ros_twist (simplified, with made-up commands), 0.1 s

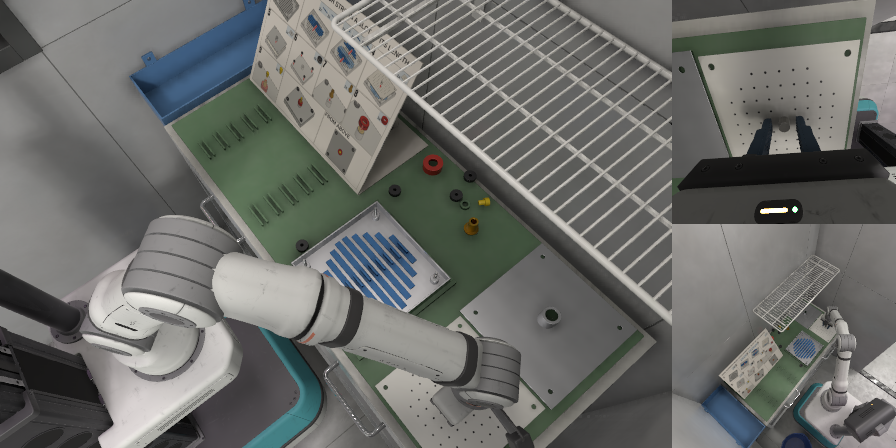R 428 -432 36, 0 1 -100, -100 0 0, 34. Base. Camera 262 -434 868, 21 41 -89, 80 -60 -9

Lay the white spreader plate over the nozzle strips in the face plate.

twist: {linear: {x: -0.001, y: 0.001, z: -0.003}, angular: {x: 0.00, y: 0.00, z: 0.00}}
gripper: {position: 0.034}
cmd_vel: {linear: {x: 0.000, y: 0.000}, angular: {z: 0.00}}
